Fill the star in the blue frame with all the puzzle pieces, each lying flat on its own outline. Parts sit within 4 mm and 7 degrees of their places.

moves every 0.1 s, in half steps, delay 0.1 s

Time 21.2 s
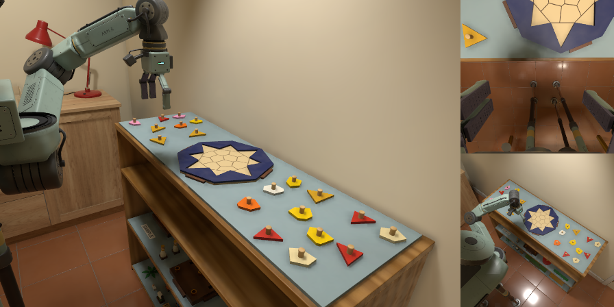C524 R449562468500600500557500418120e369543477

hold
R500494500
R500482500e500482500
R500472500e500470500
R500472500e499468502
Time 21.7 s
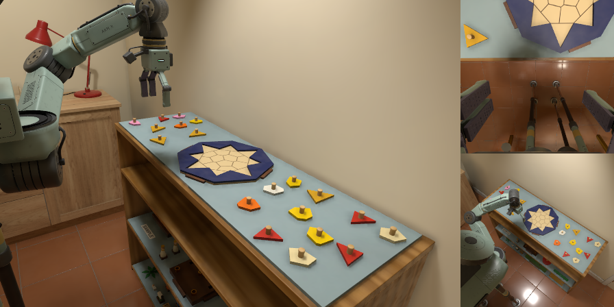C524 R449560468500600500557500418120e369542476

R500486500
hold
R500500500
hold
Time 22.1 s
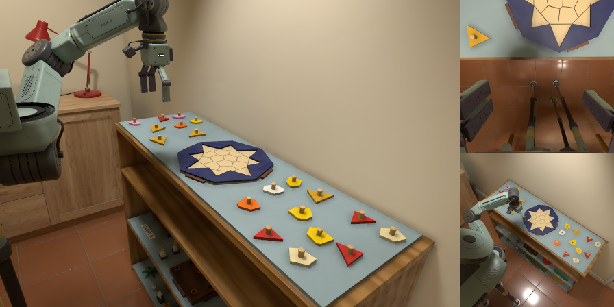C524 R449557468500600500557500418120e369538477

hold
hold
B506500499
B519501498
B534503497
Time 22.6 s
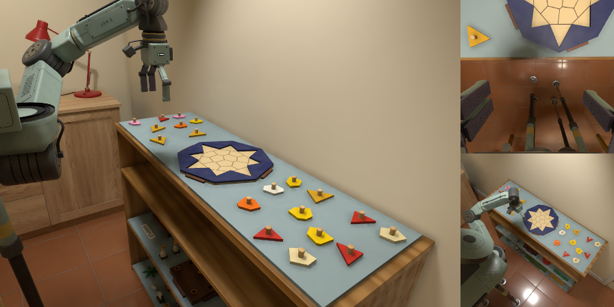C524 R449557468500600500557500418120e370538477

B547504496
B556504496
B559504495
B557504495
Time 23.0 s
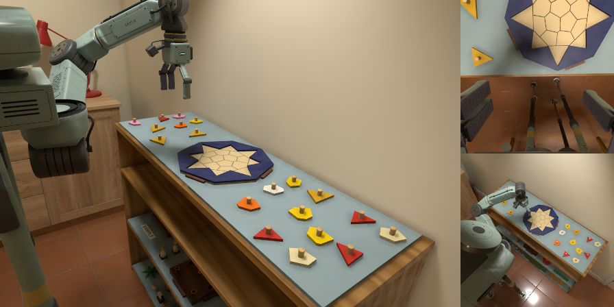C524 R465557479500600500556500417120e385538488

B551504495
B543503497
B529502498
B514501499
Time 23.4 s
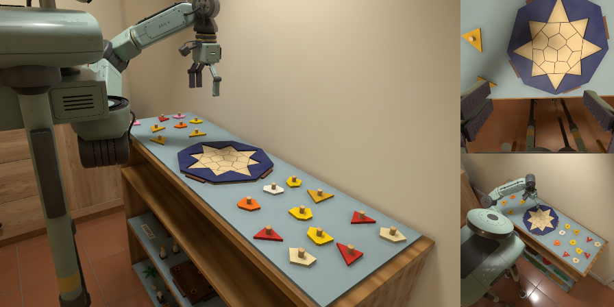C524 R484557492500600500555500416120e404538502

hold
hold
hold
hold
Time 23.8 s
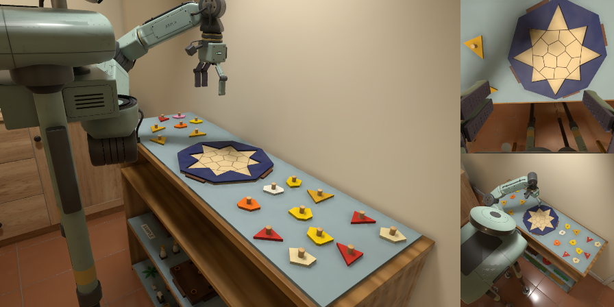C524 R487557493500600500555500416120e407538504

hold
hold
R497508508500500500460e492498497
R494516521500500500460e480496493
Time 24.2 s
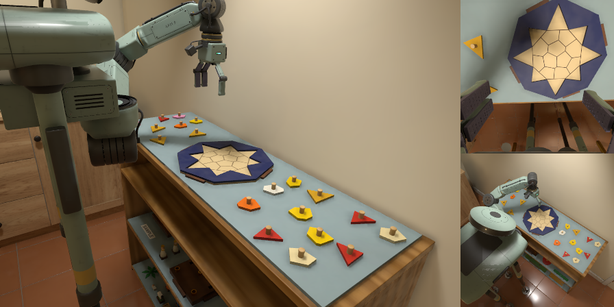C524 R487557493500600500555500416120e407538504

R487530540500500500460e469502491
R481544558500500500460e466522499
R473562578500500500460e456522494
R470572593500500500460e455526493
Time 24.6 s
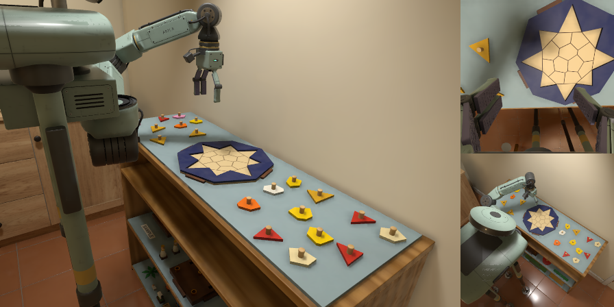C524 R484565503500600500555500416096e402539503

R466574597500500500460e462538501
R466576600500500500460e471544505
R468578599501498498460e472522497
R468574594503498500462e480520497
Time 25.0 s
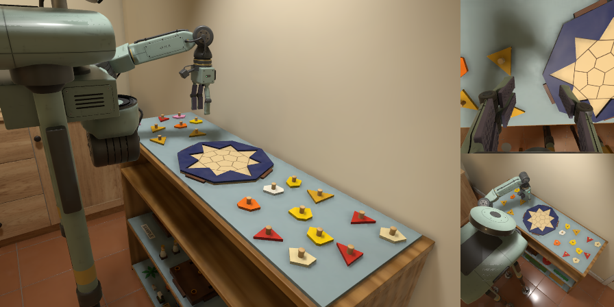C524 R477581524500600499555499416060e394546503

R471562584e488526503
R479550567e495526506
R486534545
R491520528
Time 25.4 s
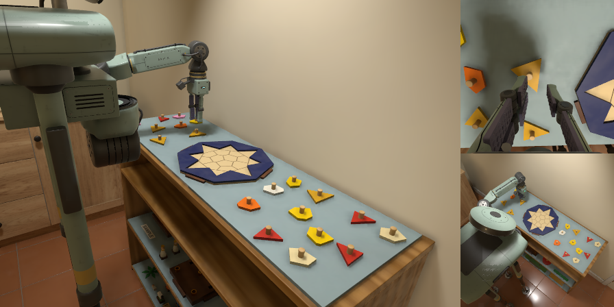C524 R471594540500600499555499417026e391551503

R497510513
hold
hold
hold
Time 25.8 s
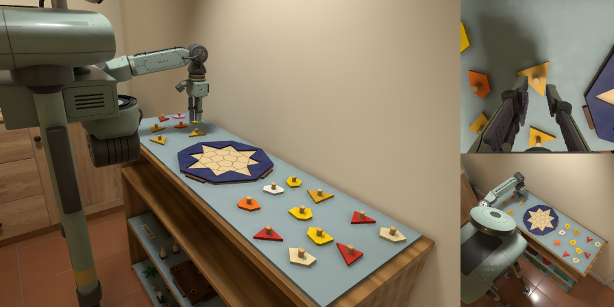C524 R471596543500600500555500417026e391553504

hold
hold
R500498510
R501498526
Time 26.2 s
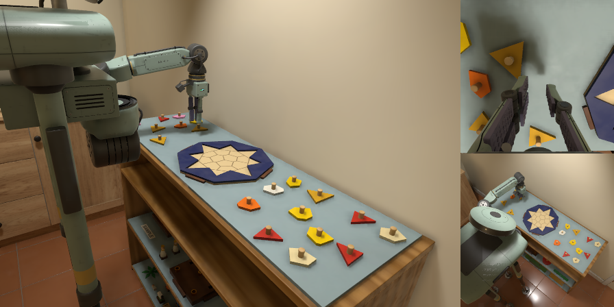C524 R471595543500600500555500417026e391553504

R500500546
R501502558
R502502550
R501500531
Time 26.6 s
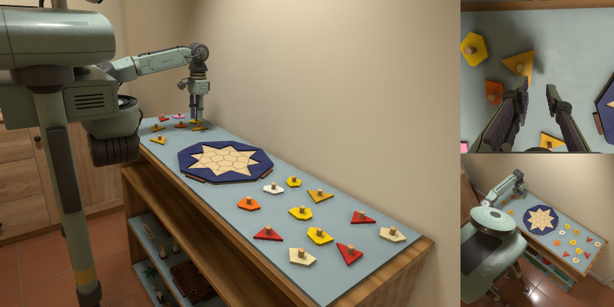C524 R471595553500600500555500417026e395554506

R500498513
R499500504
hold
R500500500
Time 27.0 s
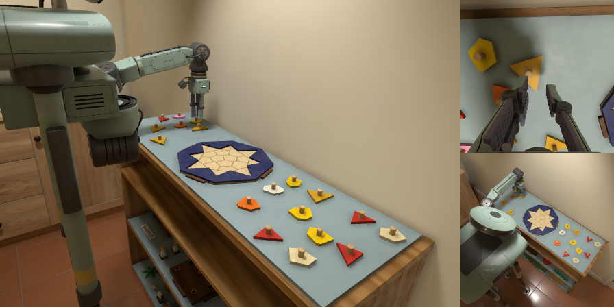C524 R471595556500600500555500417026e398554507

R500500500
R500506507
R501514516e508500503
R504520521
R503522522
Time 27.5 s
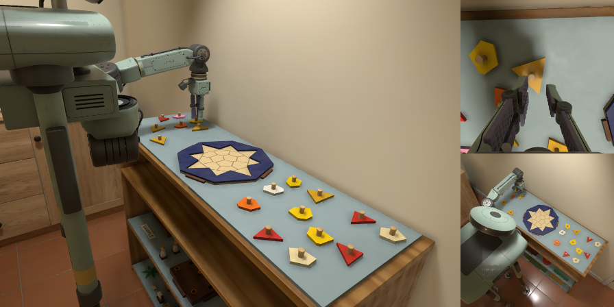C524 R471597558500600500555500417026e398555507

R502532514
R501538506
R500534500
R500522500500500500474
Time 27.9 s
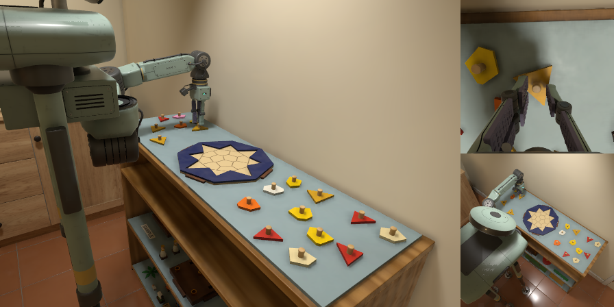C524 R472604560500600500555500417026e399558509

R500512500
R500506500
hold
hold
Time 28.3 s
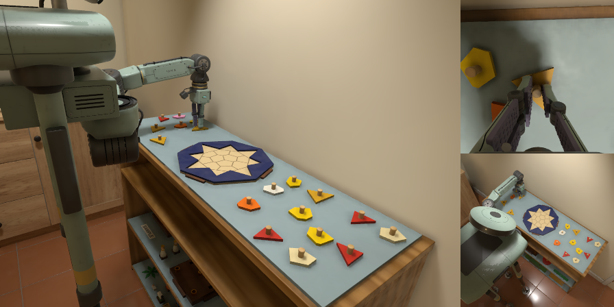C524 R472607560500600500555500417012e399560509

hold
hold
hold
R500486500
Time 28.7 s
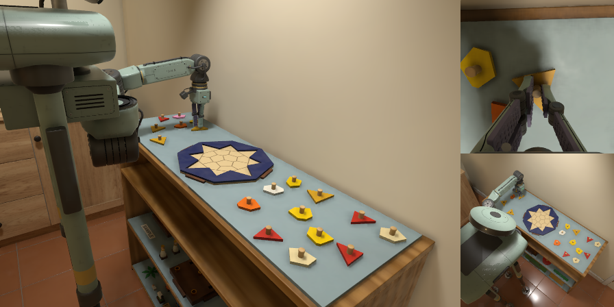C524 R472607560500600500555500417011e399560509

R501470498e502482497
R501458488e500470493
R502454474500502500500
R504460452500504500500
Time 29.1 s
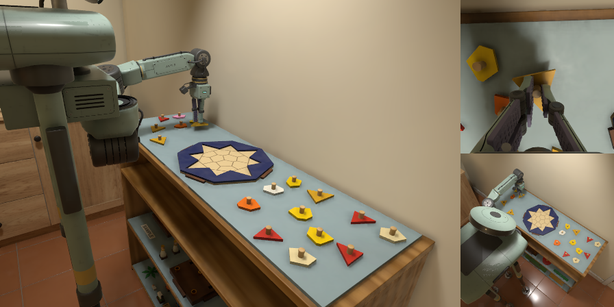C524 R472600559500600500555500417011e399557508

R506470429500506500500
R508486403500506500500e468488483
R512496386498508499500e465488481
R512500378497508500500
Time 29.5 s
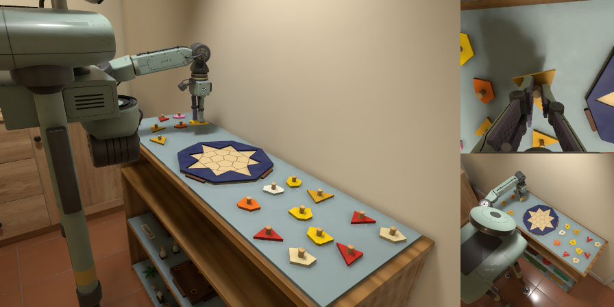C524 R473595542500600501552501414011e394553505

R510500374497508500500
R510500374497508500500e481494488
R512500376497508500500e492488491
R513500377497508500500e499486494
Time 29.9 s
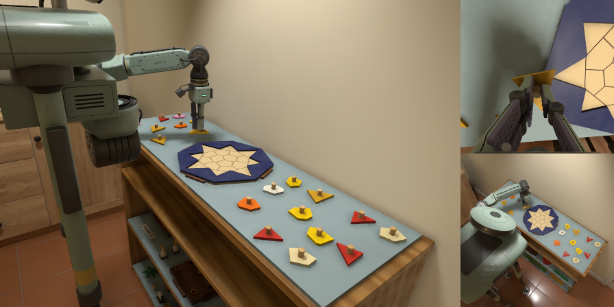C524 R475595515500600501546501411011e388551501

R512500378497508500500e502484497
R511500373496508499500e511480498
R512500378496508499500e519478502
R511500390497508500500e525478504
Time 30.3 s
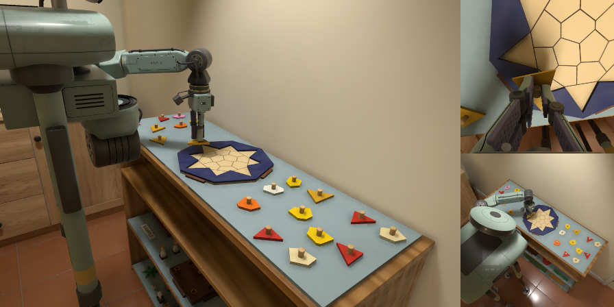C524 R478595489500600501541501409011e389547500

R509500406498506499500e529480505
R507504428498504499500e525484504
R507508448e521488506
R504518468497502500500e515498507
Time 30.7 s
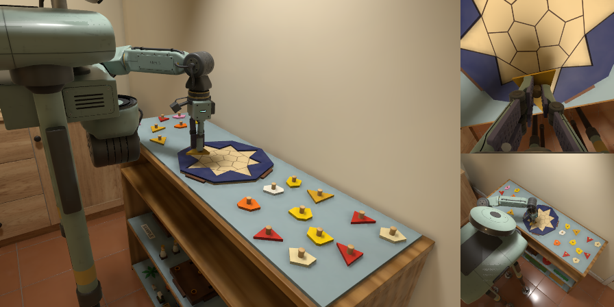C524 R479595471500600501537501407011e394542501

R503526482e510504507
R500532493e504510505
R501528496e499508504
R500516500
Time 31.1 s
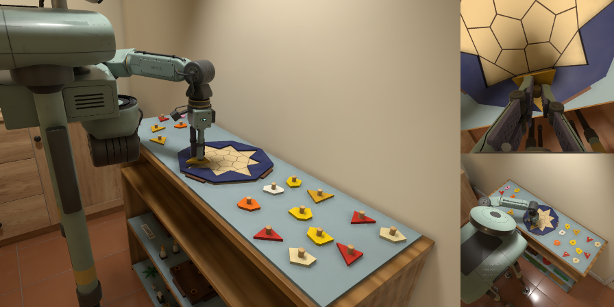C524 R480601467500600500537500407011e396542502

R500504500
hold
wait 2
R499502502
R499504502500498500500
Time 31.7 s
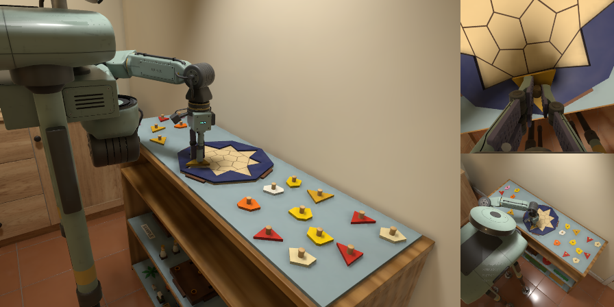C524 R480602467500600500537500407011e396543502

R499506502
R500508500500498500500
R497510498
R495510496
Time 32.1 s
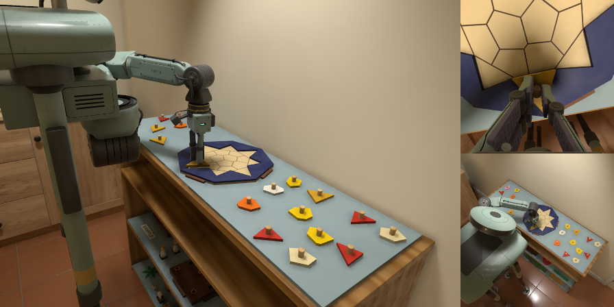C524 R480603468500600500538500407011e396543502

R494508498
hold
R498502499
hold
hold
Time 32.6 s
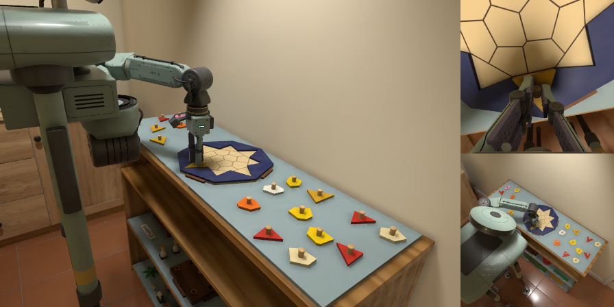C524 R479605467500600500538500408010e395544502

R500502500500500500511
hold
hold
hold
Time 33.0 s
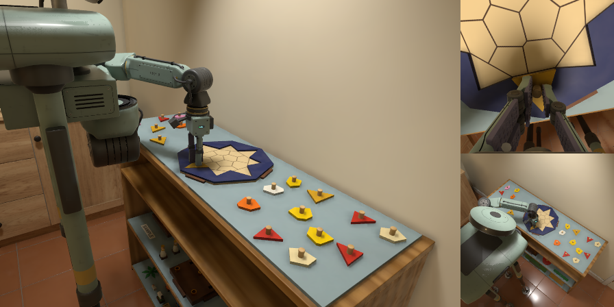C524 R479605467500600500538500408018e395544502

hold
hold
R500494500
R500480500
R501466498
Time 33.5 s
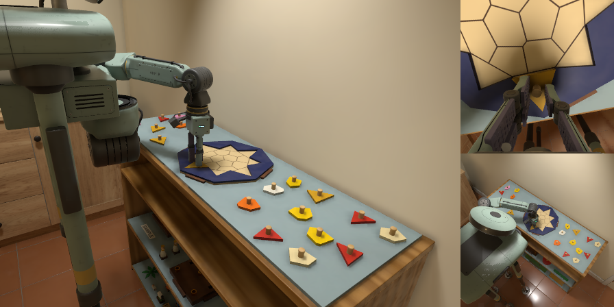C524 R479604467500600500538500408022e395544502

R511460496e521500509
R526460489500496500504e541502519
R547472481500492500500e567486518
R569484472500490500500e597488524
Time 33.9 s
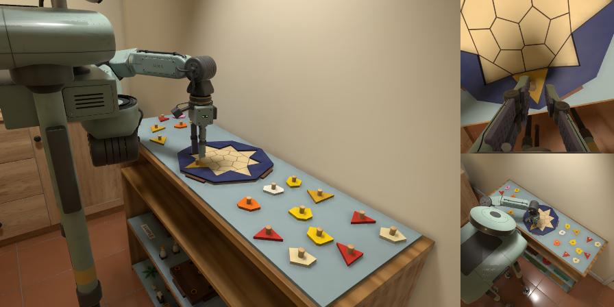C524 R482596465500600500540500408023e399544504

R591494464500486500500e627496529
R603498458500484500500e645506525
R610500455500484500500e646504510
R610500455500484500500e640508498
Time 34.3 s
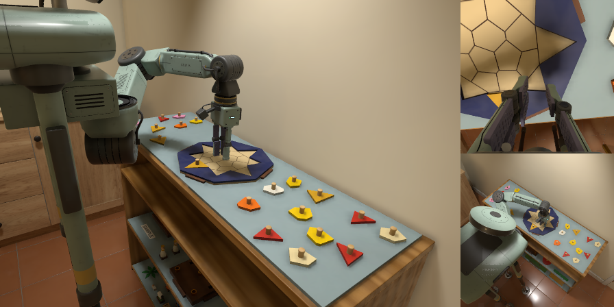C524 R499595459500600500548500412026e424542509

R610500455500482497500e629504485
R607500456500482497500e623516481
R607500456500484497500e619520473
R608502457501484498500e608506461
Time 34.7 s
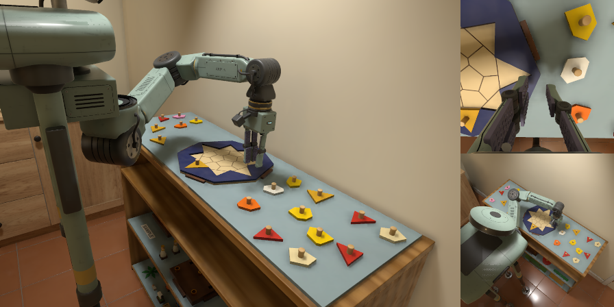C524 R525594448499600500560500420026e453544506

R608502457501482498500e598492451
R607500456500482497500e592492445
R608500457500484497500e588498441
R604500459500486497500e583502437
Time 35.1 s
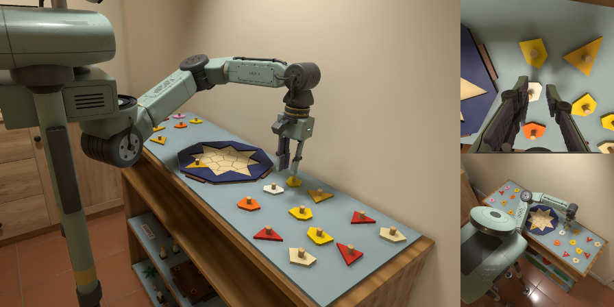C524 R548595438499600500569501428026e476544496

R587500466500486497500e569502442
R567500475500490497500e546502457
R544502486500494497500e532506471
R526504492501496498500e517504485
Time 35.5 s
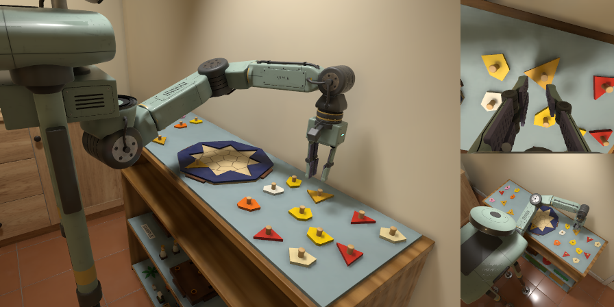C524 R565595431499600499575500434026e491544484

hold
hold
hold
hold
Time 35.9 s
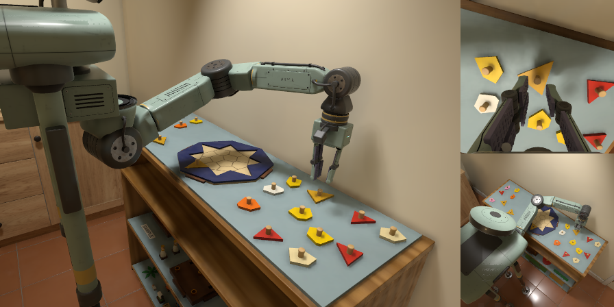C524 R567595430499600500576500435026e494545481

R502516501
R501534498
R501546498
R500546500
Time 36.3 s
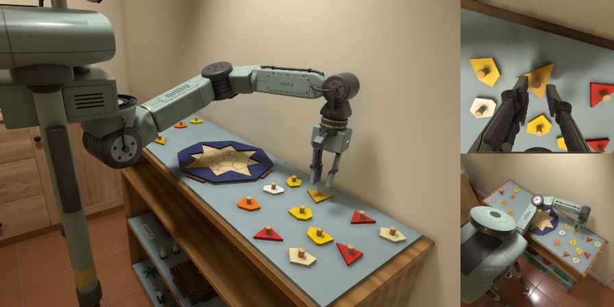C524 R567600430500600500576500435026e494547482

R500534500
R500522500500500500474
R500510500
R500504500
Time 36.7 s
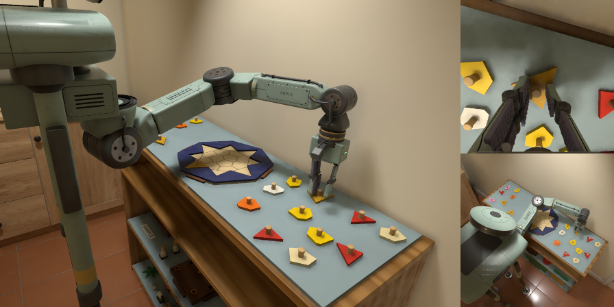C524 R567606430499600500576500435022e495551483

R500502500
hold
hold
hold
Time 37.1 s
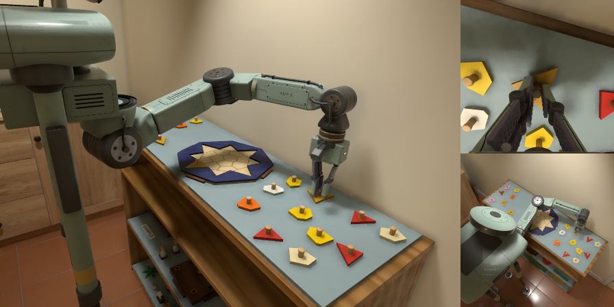C524 R567607430500600500576500435011e495551483

hold
R500486500e494486498
R499470502
R491458506501504498500
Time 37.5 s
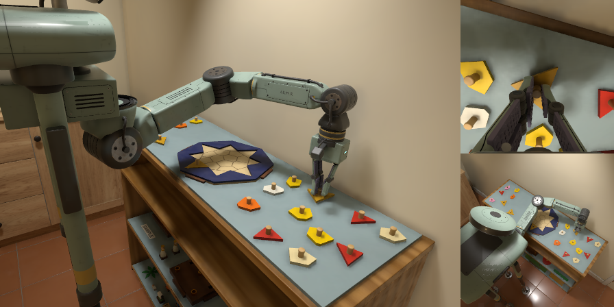C524 R567606430500600500576500435010e494550483

R479456511500512500500
R460460522500524500500
R443470535500534500500
R424486547499544502500e435496556
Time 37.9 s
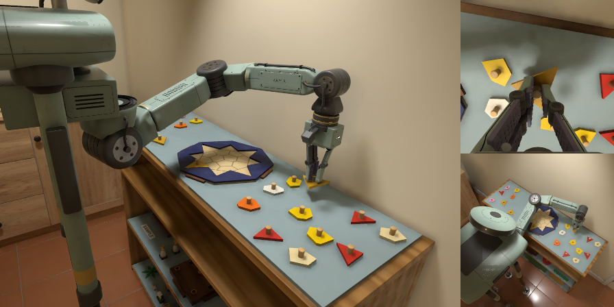C524 R561596433501600500567500426010e490546486

R410496555499552502500e421506563
R405500558499556502500e417516563
R401500560500560503500e411524560
R399500559500560503500e408526555
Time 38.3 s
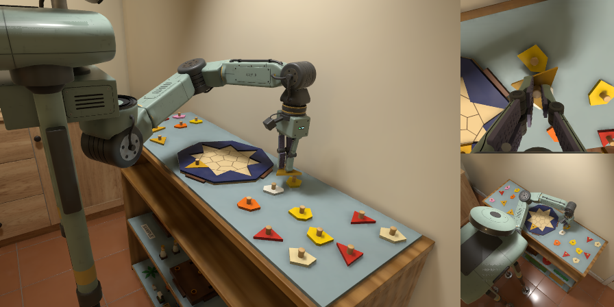C524 R542595445501600500534499406010e474547499

R404502557500556503500e408530548
R412502553500552503500e411522538
R425502546500546503500e411498525
R445504533500534503500e432494513
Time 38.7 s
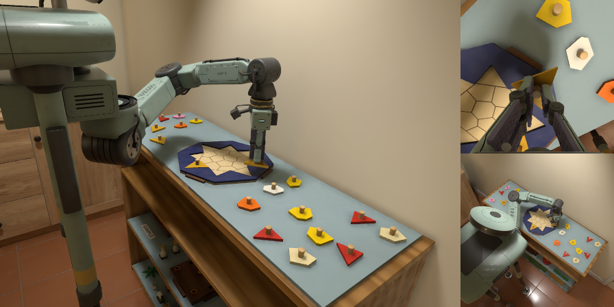C524 R522595457501600500495500400010e453553509

R463508522499522502500e454508510
R476518515500514500500
R487528510500508500500
R495532504
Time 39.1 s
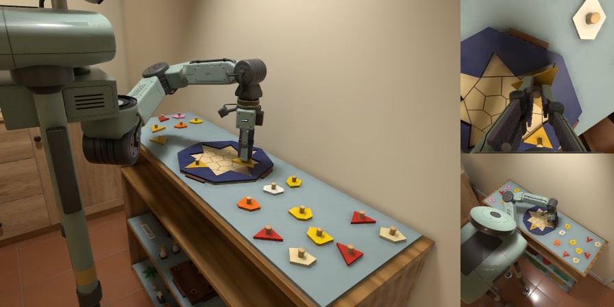C524 R515598462501600500479500402010e442554512

R500528500
R498516499
R498506499
R500500500
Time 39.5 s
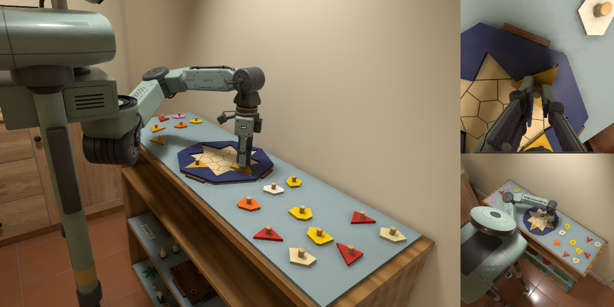C524 R515602462500600500479500402010e441557513

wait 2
R502500501
R503502500500502500500
R503506500
R500508500
